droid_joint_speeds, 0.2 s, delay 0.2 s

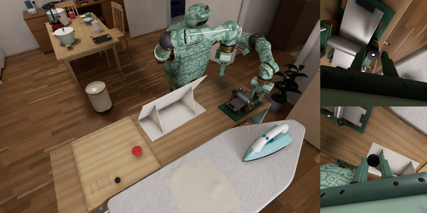R joints 148 20 -112 73 -92 123 -35, 522 -129 330, 0 0 -100, 64 -76 0, 26. L joints 115 12 -104 57 -106 105 116, 631 97 110, 0 -1 -100, 96 27 0, 37. Torso joints 239. Base. Camera 1048 -766 889, -62 31 -72, 50 86 -6

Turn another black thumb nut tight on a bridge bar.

[0.00, 0.00, 0.00, -0.01, 0.00, 0.00, 0.00, 0.99, 0.00, -0.01, -0.02, -0.02, 0.01, -0.01, -0.21, 0.95, 0.000, 0.000, 0.000, 0.00]
